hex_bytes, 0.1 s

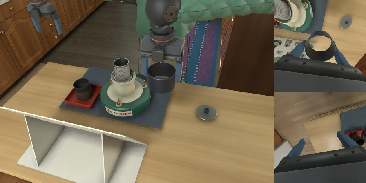R -439 439 917, 0 100 0, 94 0 -34, 110. L 50 417 519, 0 100 0, 94 0 -34, 89. Camera 663, -4 68 73, 100 6 0

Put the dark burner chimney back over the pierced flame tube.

8008008008008008000008716E97B480080080047E
